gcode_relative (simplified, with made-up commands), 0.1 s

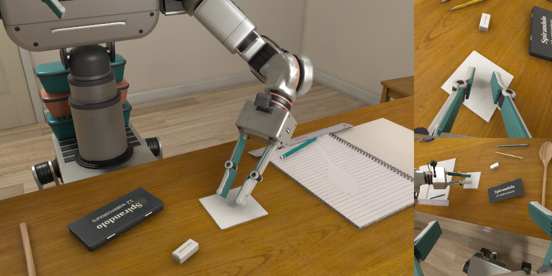R 484 -158 322, 48 49 -73, 37 -87 -34, 144. L 696 135 33, 30 -65 -70, -91 -42 0, 31. Camera 1237 -167 480, -80 37 -47, 43 90 -2

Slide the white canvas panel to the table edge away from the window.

T2 G91 G1 X-0.2 Y-0.5 Z-1.8
